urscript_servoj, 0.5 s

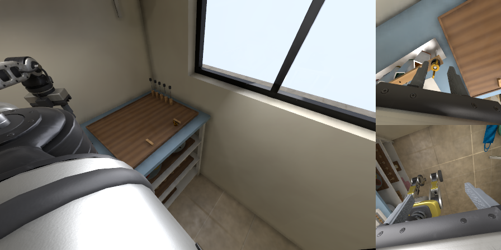R joints -4 131 43 130 -37 86 -124, 249 -205 406, 0 0 -100, 0 -100 0, 110. L joints 87 121 -98 67 -85 81 1, 65 734 168, 0 1 -100, 82 -57 0, 42. Torso joints 460. Base. Head 43 44. Camera 100 56 538, 53 49 -69, 68 -73 0
servoj([-0.0643, 2.2881, 0.7488, 2.2718, -0.6389, 1.5027, -2.1621]) # right
rq_move(0) # right
servoj([1.5190, 2.1074, -1.7030, 1.1663, -1.4800, 1.4092, 0.0197]) # left
rq_move(158) # left
set_torso([0.460])
set_base([0.000, 0.000, 0.0000])
set_head([0.7508, 0.7601])

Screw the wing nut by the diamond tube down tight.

servoj([-0.0682, 2.2840, 0.7433, 2.2811, -0.6473, 1.4938, -2.1599]) # right
servoj([1.5385, 2.0681, -1.6994, 1.2161, -1.5064, 1.4200, 0.1582]) # left
set_torso([0.464])
set_base([0.000, 0.000, -0.0002])
